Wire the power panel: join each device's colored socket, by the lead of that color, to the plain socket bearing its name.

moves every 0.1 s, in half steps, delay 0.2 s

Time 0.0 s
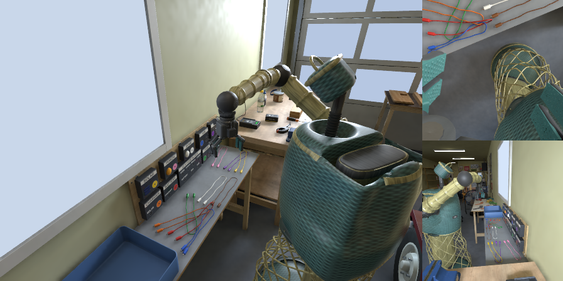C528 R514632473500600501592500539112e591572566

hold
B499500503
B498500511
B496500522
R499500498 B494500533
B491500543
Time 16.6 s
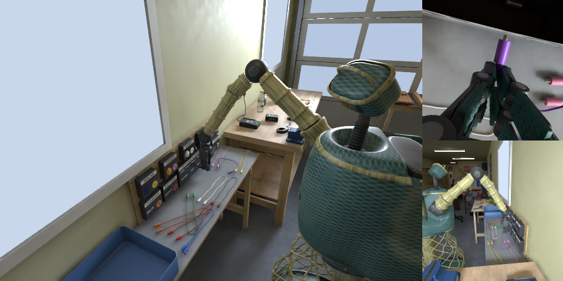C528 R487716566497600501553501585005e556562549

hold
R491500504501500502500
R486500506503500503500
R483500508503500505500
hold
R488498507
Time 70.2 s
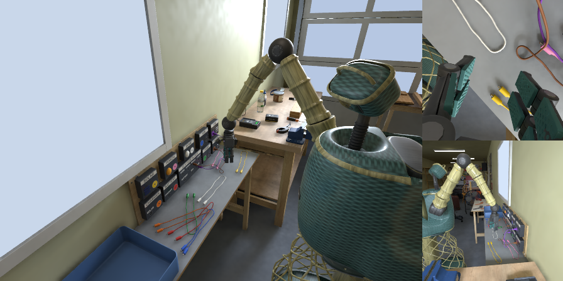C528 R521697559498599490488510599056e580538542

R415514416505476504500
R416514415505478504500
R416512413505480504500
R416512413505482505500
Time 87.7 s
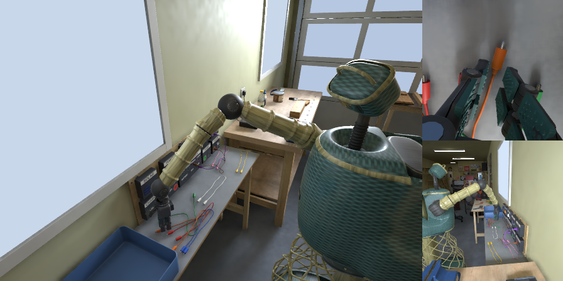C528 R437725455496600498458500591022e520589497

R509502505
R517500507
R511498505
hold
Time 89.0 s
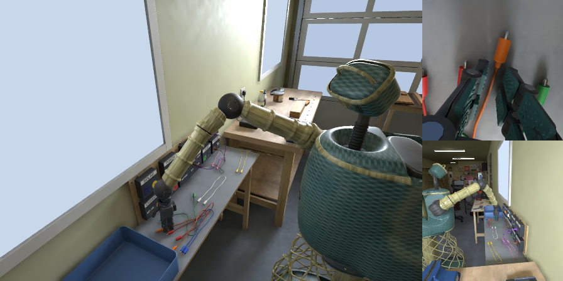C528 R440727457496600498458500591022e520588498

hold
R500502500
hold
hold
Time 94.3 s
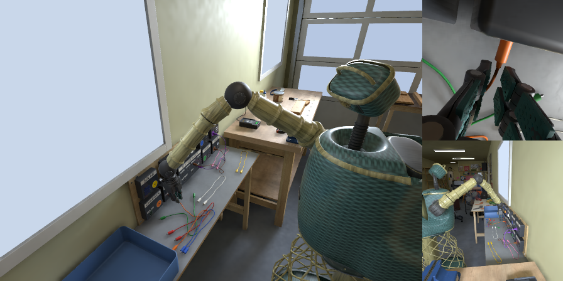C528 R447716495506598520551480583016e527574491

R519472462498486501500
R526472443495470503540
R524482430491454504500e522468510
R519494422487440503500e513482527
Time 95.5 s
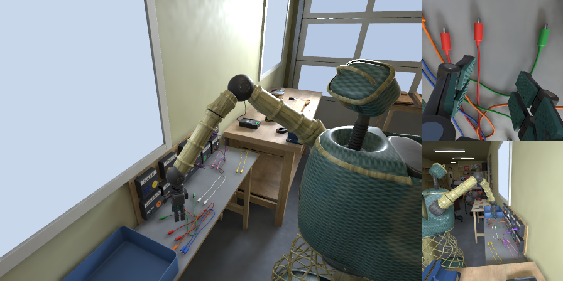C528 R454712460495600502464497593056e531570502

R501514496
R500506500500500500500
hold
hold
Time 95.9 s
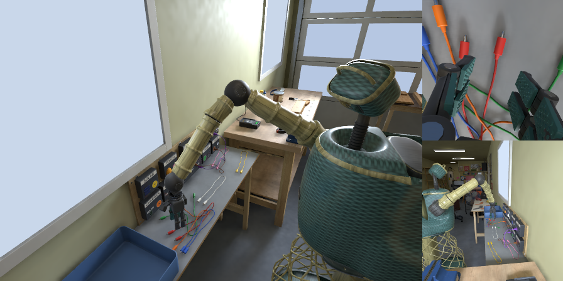C528 R454716454497600498454500589056e528575503

hold
hold
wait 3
R499516502500498500462
R499534502
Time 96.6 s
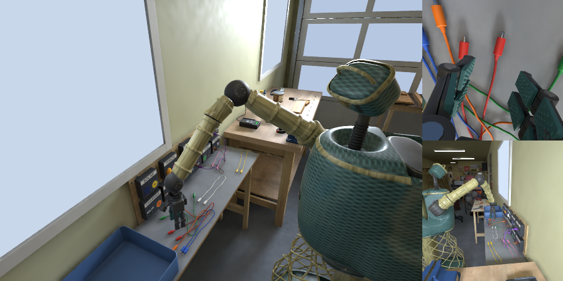C528 R454716454497600498454500589056e528575503

R500542500500498500500
R501538498499496502500e487524501
R501530498
R500522500
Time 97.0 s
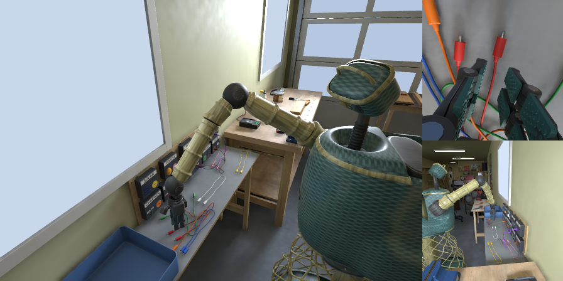C528 R453722455497600498453500588018e525578502

R500516500
R501512498
R500506500
hold
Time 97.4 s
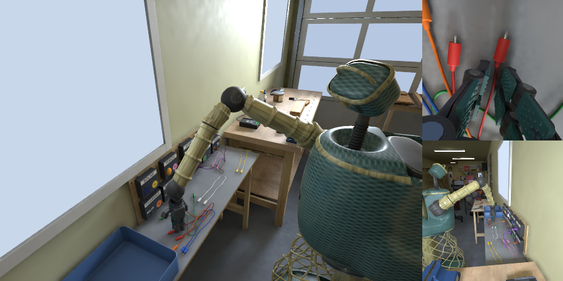C528 R453727454496600498451500587018e524582502

R500504500500500500482
hold
hold
hold
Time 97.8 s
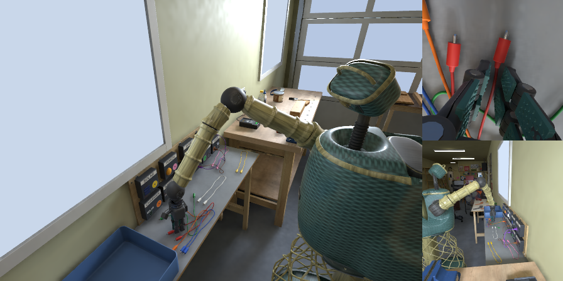C528 R453727455496600498451500587012e523582501

hold
hold
R500490500
R501474502
R505452512500506500500
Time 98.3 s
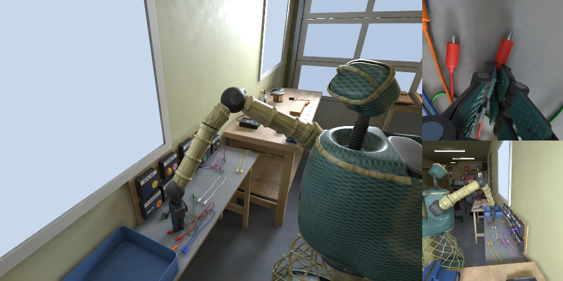C528 R453727455496600498451500587005e523582501

R512436526500514500500
R518432547500524500500
R524440565499534498500
R527452574501542498500e542448534
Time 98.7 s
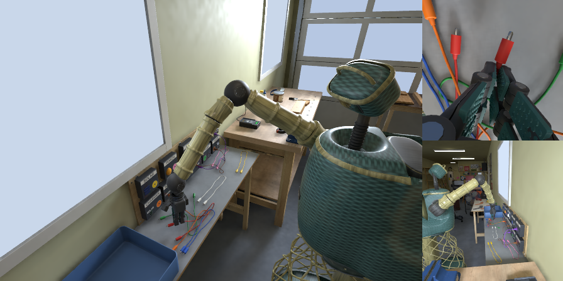C528 R455717458495600498458499591005e528575503

R529464576501546498500e539452525
R528474578500548500500e537456516
R526480578500550500500e532462513
R521490581502548499500e524472511
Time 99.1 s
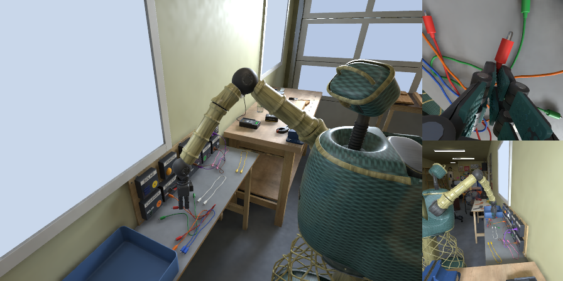C528 R461707474495600499488501599005e536563510

R516500583502548499500
R511514582502544501500
R504526582500540500500
R492530573500534500500
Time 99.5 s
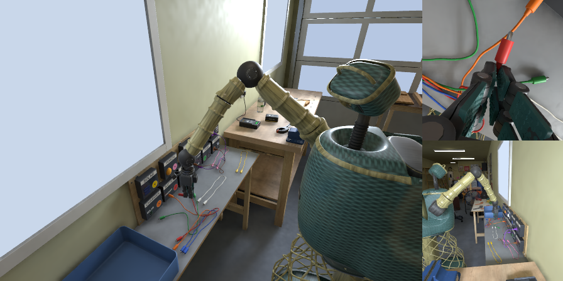C528 R465706492495600501524500597005e542557513

R480530559502524501500
R475520537502514501500
R481512517
R489504509
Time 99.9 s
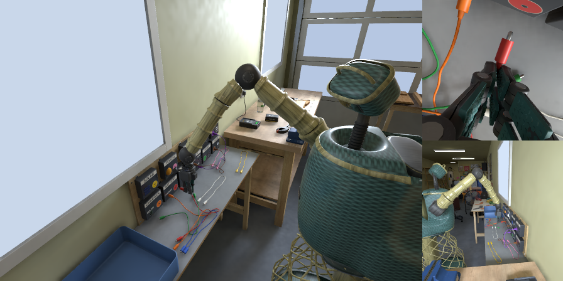C528 R463712506496600502544500590005e540560516

hold
hold
hold
hold
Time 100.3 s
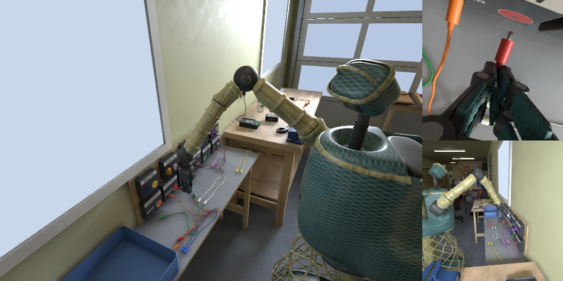C528 R461713508495600502545500589005e539563517

hold
hold
hold
R498500499
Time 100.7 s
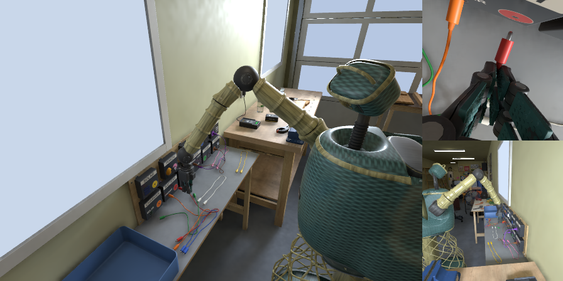C528 R461713508495600502545500589005e539563517

R493502502
R486502505
R486502506
R488500505
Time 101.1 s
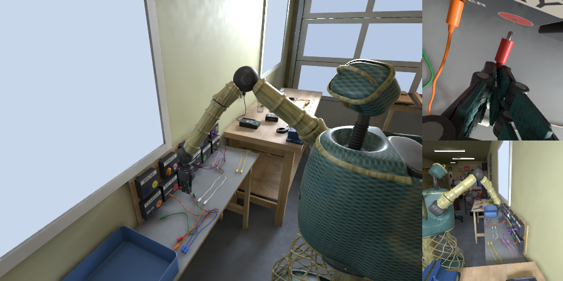C528 R460713508495600502545500589005e538563517

R490500506
R488498505
R488498505502502501500
R488498507
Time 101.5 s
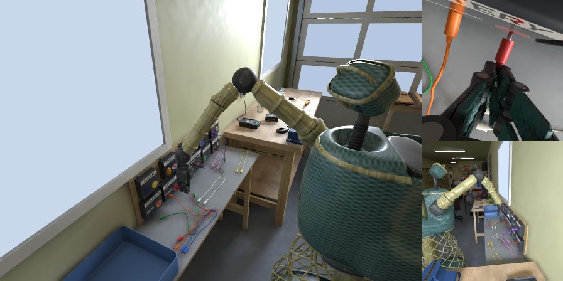C528 R457713509495600502545500589005e537565518

R485498508501500502500
R485500510503500505500
R482500512502500507500
R480498511504500507500
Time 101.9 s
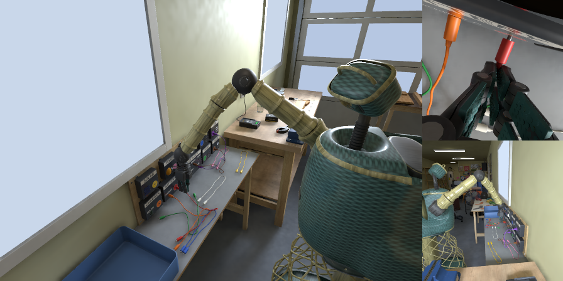C528 R456713510496600502546500589005e537566518

R481498509
hold
hold
R495498503499502502500
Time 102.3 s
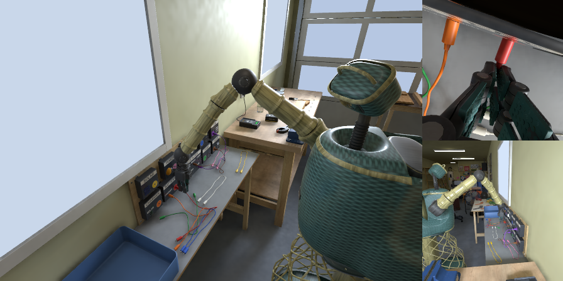C528 R456714510495600504545499589005e536566517

R502498501498502499500e506500514
R504498499e505500512
R504498499500500500510e501500504
R502498499e498500499
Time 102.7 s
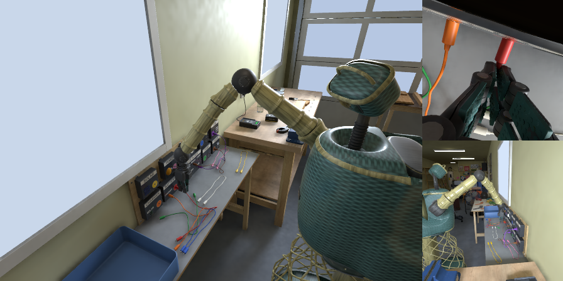C528 R456714510495600503546500589005e537566519

R500500500e498502499
Re500502500
hold
hold
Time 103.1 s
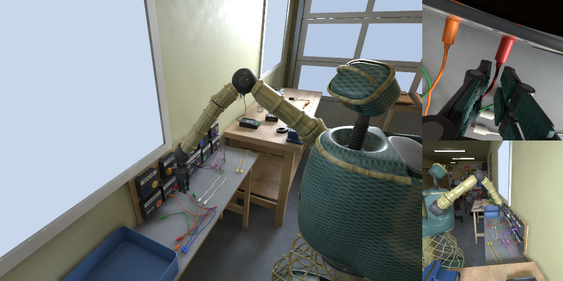C528 R456714511495600503546500589016e537566519

hold
hold
hold
R507488496
R514478494500502500500
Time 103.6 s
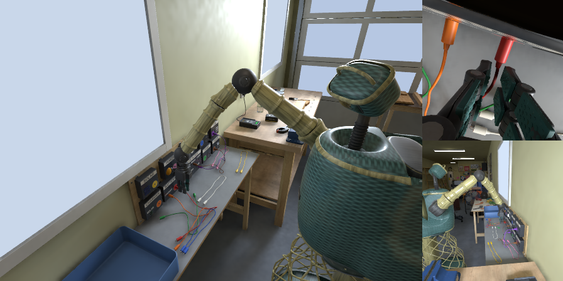C528 R456714511495600503546500589016e537566519

R525466490500518500500
R531466492501536498500
R529470500501550498500
R526482505499560498540
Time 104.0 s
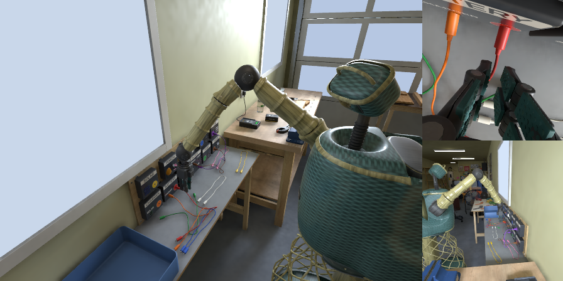C528 R460709509495600503554500584016e540562517

R522488512499564498500
R517488515501564498500
R516486519500564500500
R517488521500564500500e506488472
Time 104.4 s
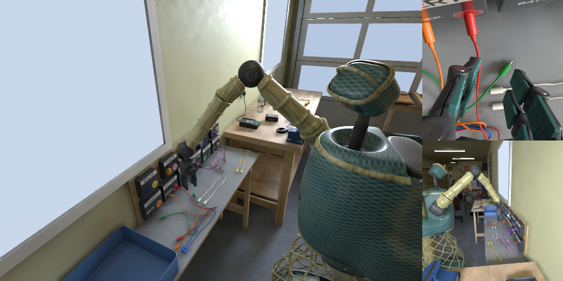C528 R465705511498600504585500553054e543556508

R516494525500558500500
R515502527501548498500
R512512518501530498500
R506518508500512500500
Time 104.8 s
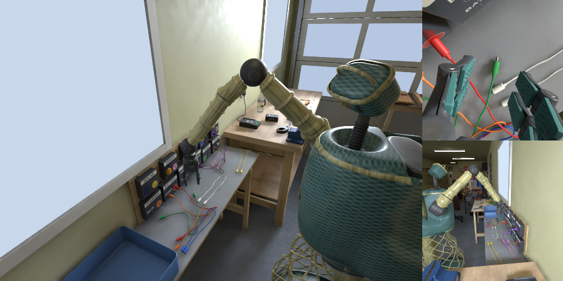C528 R468703516499600504599500511056e544553502

R501514502
hold
hold
hold
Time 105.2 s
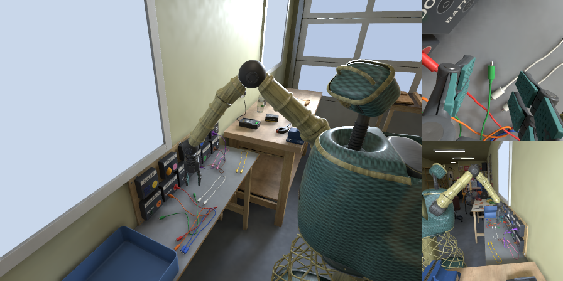C528 R469706518500600504600500502056e542554501

R500500500
R500504500500498500468
R499516502500492500500
R499532502500484500500
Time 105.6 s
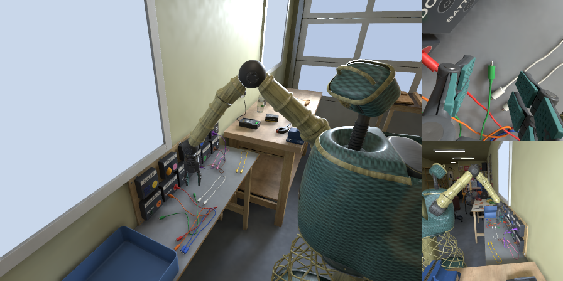C528 R469706518500600504600500502056e542554501

R499544504500480500500
R499550504500478500500
R499554502500478500500
R499560502500480500500
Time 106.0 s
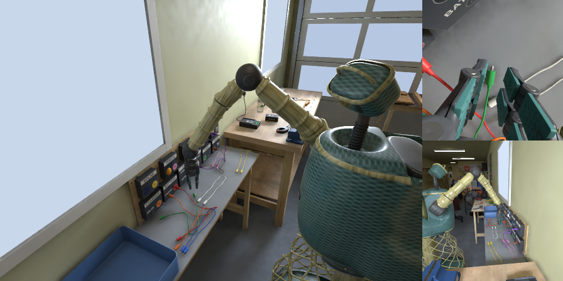C528 R469713518500600504599500514024e540558503

R499552502
R499542502
R502526501
R502514501
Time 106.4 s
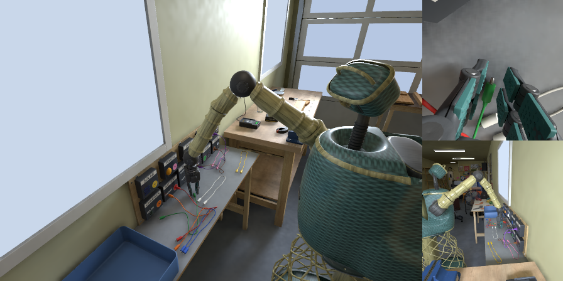C528 R469725519500600504597499525024e534566507

hold
R500504500500500500476
hold
hold
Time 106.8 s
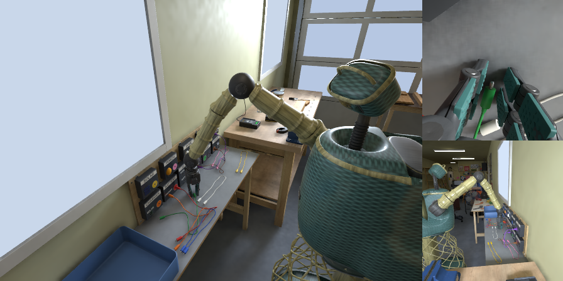C528 R469727519499600504597500525024e532568507

hold
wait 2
R502494501
R502480501
R501458502500502500500e520472503
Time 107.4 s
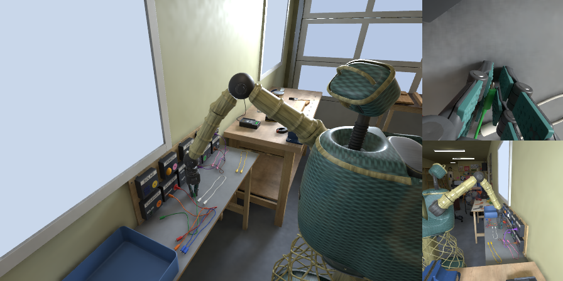C528 R469727519499600504597500525012e532568507

R504444509500508500500e529462508
R513452535500520500500
R523474558500532500500
R527496574500540500500
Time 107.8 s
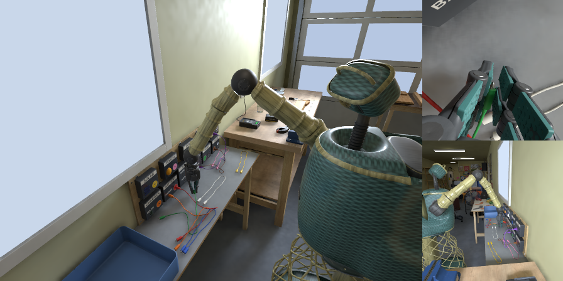C528 R469720520499600504598500522012e536563508

R526514571500540500500
R521534553501534498500
R512548530501524498500
R505542514502512501500
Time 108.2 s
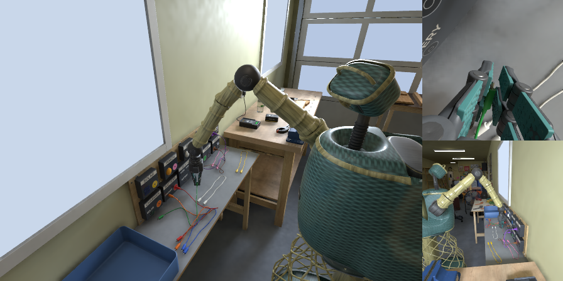C528 R474718534500600504600500496012e539561513

R501526504502504501514
R502510501
hold
hold
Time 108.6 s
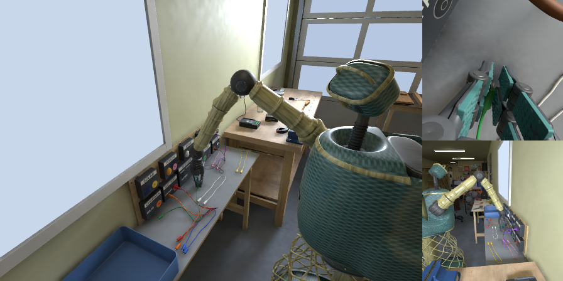C528 R476726538501600504599500484014e535567514

hold
hold
hold
hold
R498500479500498500500
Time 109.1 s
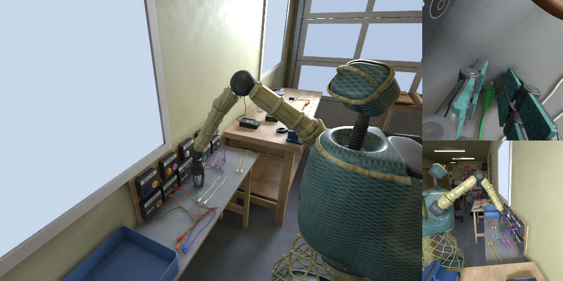C528 R476726539501600504599500484026e535567514

R495500459500496500500
R495498451
R495498451500498500500
R494500453500496500500
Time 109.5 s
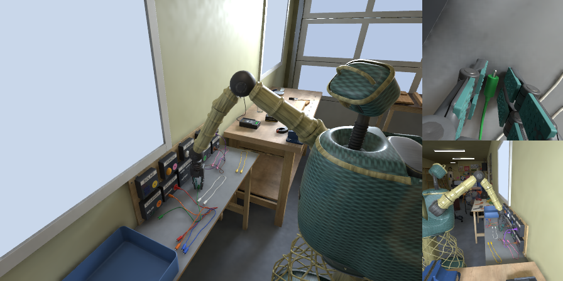C528 R475726533501600504599500486026e534567511

R496502455500496500492e496500478
R497504472e498502491
R498506491e498504499
R500506500e497504503
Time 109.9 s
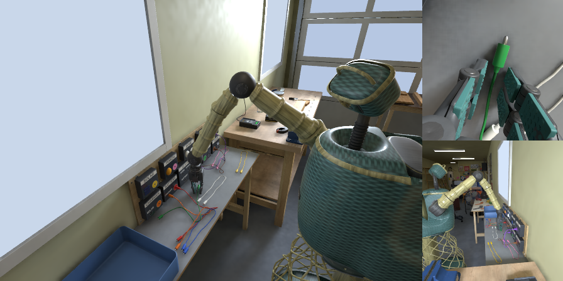C528 R474727523501600504599500488021e533566504

R502504501500500500483e498502501
R502504501500500500500e498502499
hold
hold
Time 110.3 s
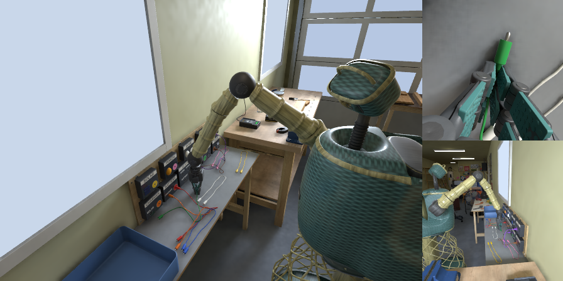C528 R474727523500600504599500488006e533567504

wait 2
R501490498
R504474499500498500500
R513448504500490500500
R531428507500480500500
